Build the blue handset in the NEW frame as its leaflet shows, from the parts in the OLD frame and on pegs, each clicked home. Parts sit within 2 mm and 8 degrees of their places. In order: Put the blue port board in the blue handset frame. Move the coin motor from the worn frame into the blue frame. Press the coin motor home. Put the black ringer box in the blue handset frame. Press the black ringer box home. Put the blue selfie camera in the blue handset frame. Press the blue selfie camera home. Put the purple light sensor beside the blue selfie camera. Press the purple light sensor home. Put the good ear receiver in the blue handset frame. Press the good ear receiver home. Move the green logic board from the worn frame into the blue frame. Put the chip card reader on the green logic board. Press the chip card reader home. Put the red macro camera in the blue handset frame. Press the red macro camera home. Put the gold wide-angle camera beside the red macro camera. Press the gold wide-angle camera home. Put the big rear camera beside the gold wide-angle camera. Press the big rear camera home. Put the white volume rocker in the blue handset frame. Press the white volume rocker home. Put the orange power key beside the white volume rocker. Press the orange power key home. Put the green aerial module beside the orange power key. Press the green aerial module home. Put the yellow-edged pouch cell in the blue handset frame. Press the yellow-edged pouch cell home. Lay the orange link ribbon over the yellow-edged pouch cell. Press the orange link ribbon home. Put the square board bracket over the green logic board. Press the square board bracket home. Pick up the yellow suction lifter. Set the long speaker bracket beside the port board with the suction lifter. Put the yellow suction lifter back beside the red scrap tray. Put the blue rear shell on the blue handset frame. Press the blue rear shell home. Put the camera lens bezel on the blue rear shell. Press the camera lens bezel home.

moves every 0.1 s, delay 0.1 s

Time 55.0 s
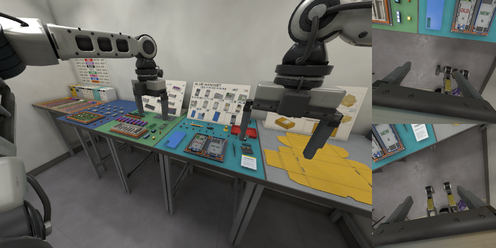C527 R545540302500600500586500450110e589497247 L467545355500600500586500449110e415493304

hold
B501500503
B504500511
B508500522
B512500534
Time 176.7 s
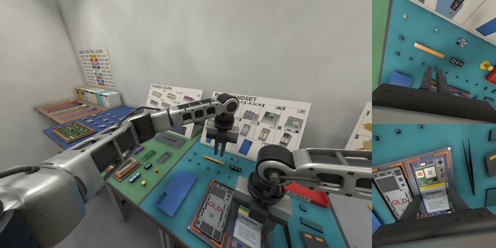C527 R542599293500600500586500448067e596521253 L533586348500600501593500464013e464542328

R478500507
R479500506
R487502504
R495504502
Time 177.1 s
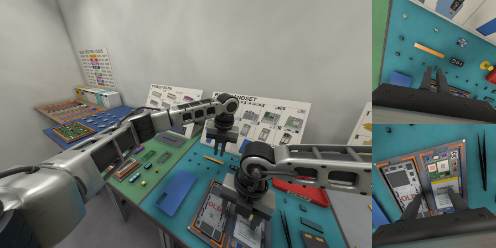C527 R534599296500600500586500449067e591521257 L533586348500600501593500464013e464542328

R500506500
R500508499
R500510499
R500512499
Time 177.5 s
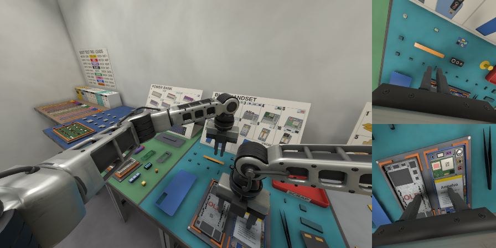C527 R533600297501600500586499448067e589522259 L533586348500600501593500464013e464542328

hold
hold
R500502499 L500501502500494500509
R502493499 L500502504500486500500
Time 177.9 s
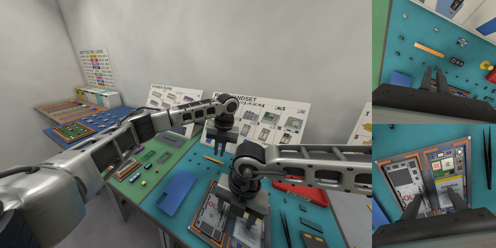C527 R533600297502600499586498448067e589522259 L533586348500600501594500465013e464542328

R510490497501501502500 L499504506500476500500
R522489495501502501500 L498505507500469500500
R538489491500503501500e527490474 L498507508500465500500
R550487488500504501500 L499508508500464500500
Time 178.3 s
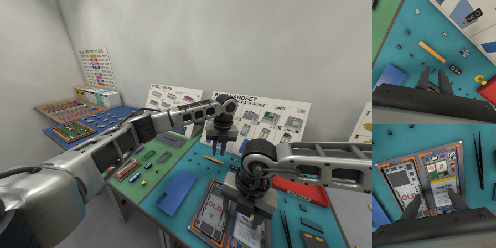C527 R539596295500600500585500447067e597519252 L532587350500600500600500502022e464544328

R556487486500504500500 L499509508500465500500
R557488486500504500500 L498510508500465500500
R557489486500504500500 L498512508500464500500e499503499
R557490486500505499500 L498512509501465500500
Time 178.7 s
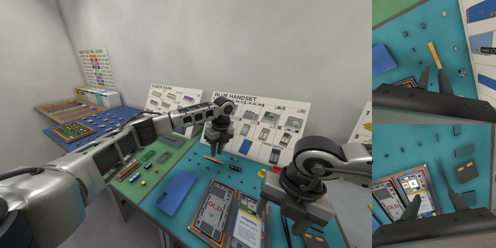C527 R560591290499600501582501443067e608517238 L531591353500600500589500546022e465546327

R557491486499505499500 L498511508501469500500
R556492486499504500500e515501461 L499510506500474500500
R550493488500504500500 L500507504500482500500
R541495490500504499500 L499503502500491500500
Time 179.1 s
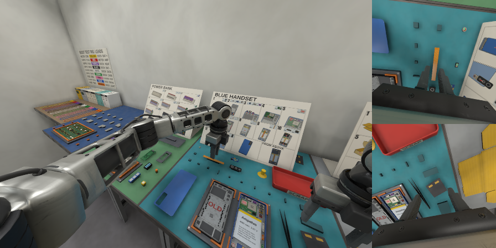C527 R587587283499600500578501437067e617518217 L531596357499600500556500583022e466548327

R527497494 L499501501500497500500
R515499497
R506499499
hold
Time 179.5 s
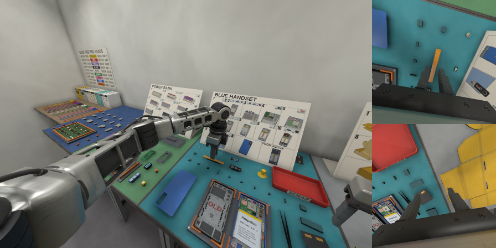C527 R597586280500600500576500435067e619519212 L530597357499600500552500585022e466548327

hold
hold
L500508500
L500514500
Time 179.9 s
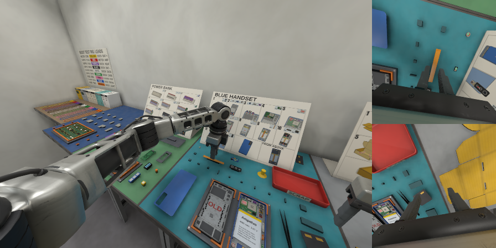C527 R597585280500600500576500435067e619519212 L530598357499600500552500585022e466548327

L500514500
L501508500
L500504500
hold
